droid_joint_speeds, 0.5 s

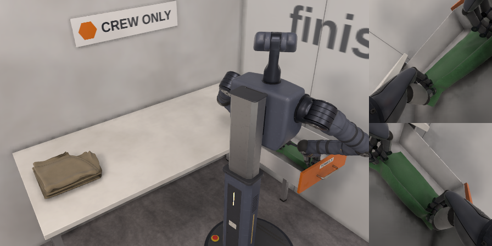R joints 49 28 -109 102 0 -75 104, 414 -75 688, 5 -5 -100, 100 2 5, 2, tips 13 40 123, 22 57 126, 3 58 126, -13 53 123, -27 52 109. L joints 41 39 -103 101 -23 -62 96, 447 132 688, 28 7 -96, -94 24 -26, 0, tips 22 -48 121, 20 -63 127, 5 -54 124, -12 -52 122, -28 -54 109. Torso joints 718. Base. Camera -1077 -684 1877, 57 64 -51, 72 -69 -4

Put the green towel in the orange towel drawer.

[-0.01, -0.01, 0.00, 0.00, 0.00, 0.00, 0.00, 1.00, 0.000, 0.000, 0.000, 0.000, 0.000, 0.000, 0.000, 0.000, 0.000, 0.000, 0.000, 0.000, 0.000, 0.000, 0.000, 0.00, 0.00, 0.00, 0.00, 0.00, 0.00, 0.00, 1.00, 0.000, 0.000, 0.000, 0.000, 0.000, 0.000, 0.000, 0.000, 0.000, 0.000, 0.000, 0.000, 0.000, 0.000, 0.000, 0.000, 0.000, 0.000, 0.000]
